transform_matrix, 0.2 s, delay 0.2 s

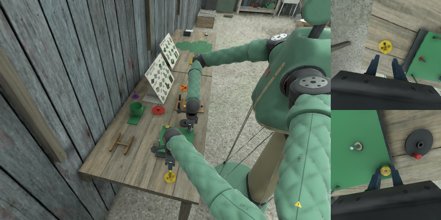R 512 58 61, 0 0 -100, 2 -100 0, 27. L 566 396 140, 0 -1 -100, 9 -100 1, 36. Base. Camera 484 890 944, 17 -73 -66, -97 -24 2
right matrix: 1.000 0.023 0.004 0.512 0.023 -1.000 -0.002 0.058 0.004 0.002 -1.000 0.061; gripper: 0.027
left matrix: 0.996 0.093 0.002 0.566 0.093 -0.996 -0.006 0.396 0.001 0.006 -1.000 0.140; gripper: 0.036
base: 0.000 0.000 0.000

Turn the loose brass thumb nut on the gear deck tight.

right matrix: 0.977 -0.215 0.002 0.512 -0.215 -0.977 -0.004 0.058 0.003 0.004 -1.000 0.061; gripper: 0.020
left matrix: 0.996 0.093 0.002 0.566 0.093 -0.996 -0.006 0.396 0.002 0.006 -1.000 0.140
